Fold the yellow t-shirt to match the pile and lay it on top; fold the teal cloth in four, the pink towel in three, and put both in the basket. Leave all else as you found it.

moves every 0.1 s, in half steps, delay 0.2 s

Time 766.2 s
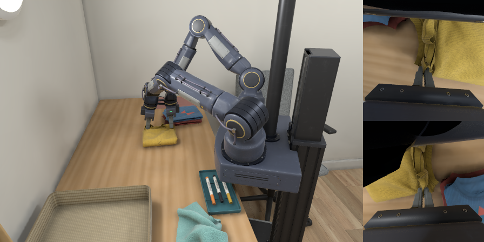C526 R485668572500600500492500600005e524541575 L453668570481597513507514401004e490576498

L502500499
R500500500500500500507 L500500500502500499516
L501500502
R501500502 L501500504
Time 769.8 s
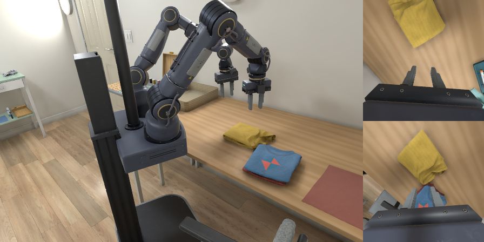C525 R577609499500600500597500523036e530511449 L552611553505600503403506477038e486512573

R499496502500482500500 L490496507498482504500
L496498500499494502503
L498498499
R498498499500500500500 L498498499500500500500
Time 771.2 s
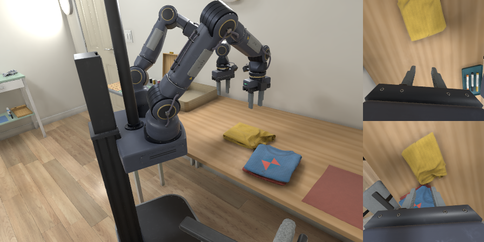C525 R577608500500600500588500547040e531511449 L548610556500600500412500453041e483511574

R513510524501462498500 L492512485501464498500
R520512529501464498500 L489514482501464498500
R522514534500464500500 L487518476501464498497
R520518538500464500500 L486520474501464498500
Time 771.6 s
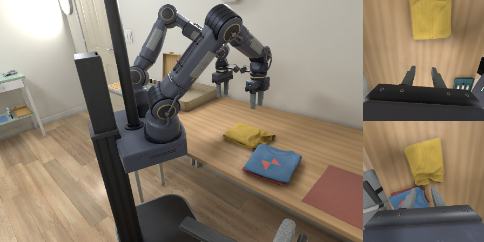C525 R580610504500600500575500566040e534514450 L547613553501600501425501434041e484510571

R521520541500464500500 L485522471499462497500
R521520541501464498500e536538523 L485524471500464496500
R519522540501462498500 L486526469502464496500
R514524535500464500500 L486524469501464498500
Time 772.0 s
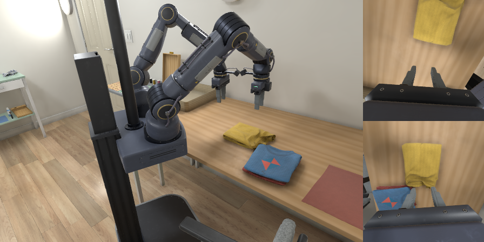C525 R585614513500600500552500586040e543522456 L544618547503600502449503414038e485509564

R511522534500464500500 L488522473501464498500
R504522530501464498500 L490524473501464498500
R498522523501464498500 L493522472499464497500
R491522520501464498500 L495520473499464497500
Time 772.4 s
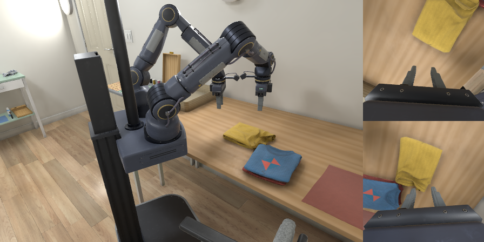C525 R588619520499600500529500596040e548528460 L542623541503600503471504404038e487510559

R484522521500464500500 L498522475499464497500
R477526525500464500500 L501524474499464497500
R470530530500464500500 L503526470499464497500
R467532533501464498500 L506526468499464497500
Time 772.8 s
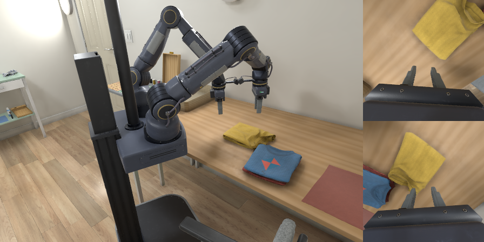C525 R586625525500600500499500600040e551532464 L542629535504600504501504400038e490512549

R463532536501464498500 L508526468499464497500
R463532538500464500500 L509526467500464496500
R463532538500464500500 L508524468500466496500
R463532536500464500500 L508524468499464497500
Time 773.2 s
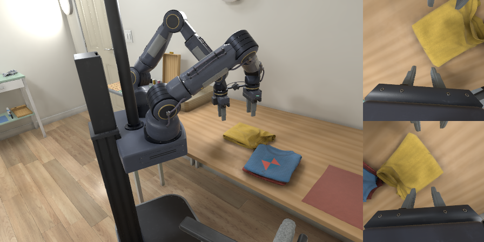C525 R579632533500600500472500596040e552536469 L544635528505600505529503404038e494515539

R464528534500464500500 L508522473499464497500
R469522530500464500500 L506518477497464497500
R473518525500464500500 L505514480498464495500
R481512518501464498500 L504510486500464496500
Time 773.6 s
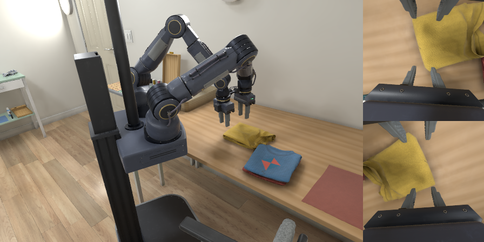C525 R572638539500600500450500587040e554540474 L546639522505600506550502414038e495519532

R488508512501466498500 L502506490499468497500
R493502506500480500500 L500502496498480499500
R497500503 L498500499
hold
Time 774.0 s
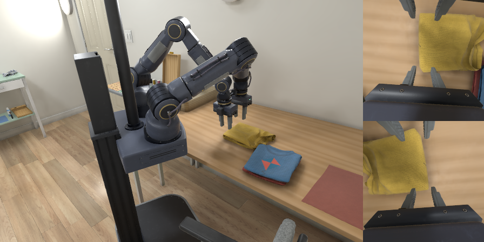C525 R569641543500600500430500571040e554543477 L547641519506600506570500429038e496521526

L497498501
R498500499500500500496 L497500501500500500497
R498506499 L498506499500500500497
R499516497500500500495 L501516498
R499526497 L502526496
